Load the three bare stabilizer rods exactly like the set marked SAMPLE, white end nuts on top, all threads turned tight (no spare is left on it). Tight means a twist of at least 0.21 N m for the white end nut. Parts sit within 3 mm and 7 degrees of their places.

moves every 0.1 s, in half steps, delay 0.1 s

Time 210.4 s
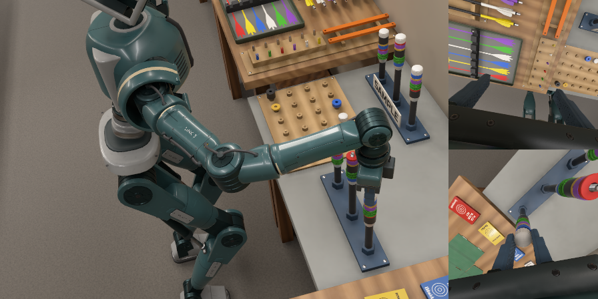C545 R539760454500600501532500595028e466722453 L504719670500600500521500402110e431682681

R499500496500592500500
R500500498500604500500e496494499
R500500498500606500500
R500500498500606502500
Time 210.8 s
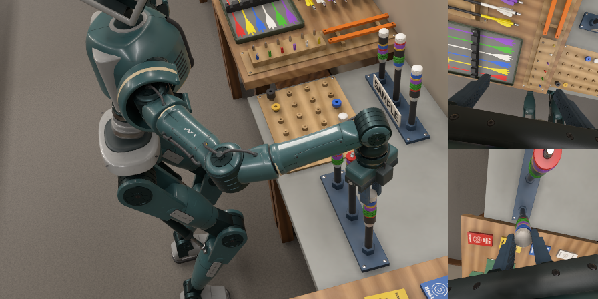C545 R539760454500600500584500554027e465722453 L504719670500600500521500402110e431682681

R500500498500606502500
R500500498500608500500
R500500498500606500500
R500500498500606500500
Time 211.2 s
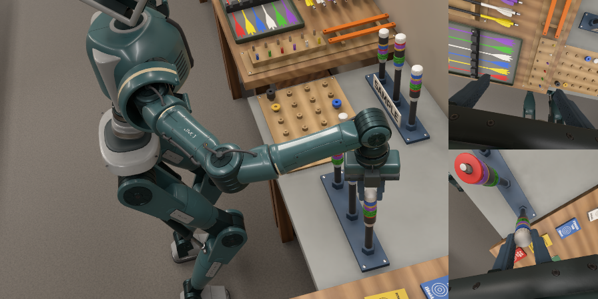C545 R538760454500600500598500478027e465722453 L504719670500600500521500402110e431682681

R500500498500606502500
R502500498500606502500
R502500498500606500500
R502500498500606500500
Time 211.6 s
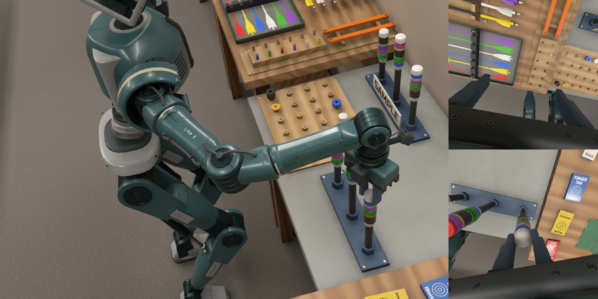C545 R538760454500600500554500416027e465723453 L504719670500600500521500402110e431682681

R502500498502606500500e502494500
R502500498502606500500
R501500496502606500500
R501500496502606500500
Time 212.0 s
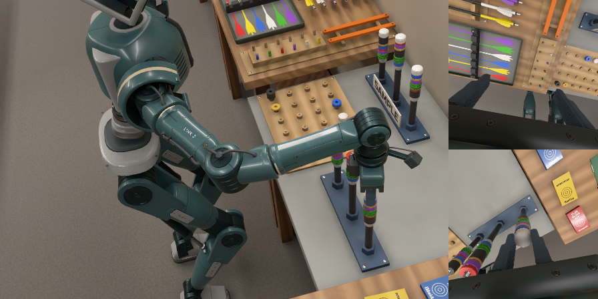C545 R538760454500600500478500402027e465722453 L504719670501600500521500402110e431682681

R501500496502606500500
R501500496502606500500
R501500496502606500500
R501500496502606500500
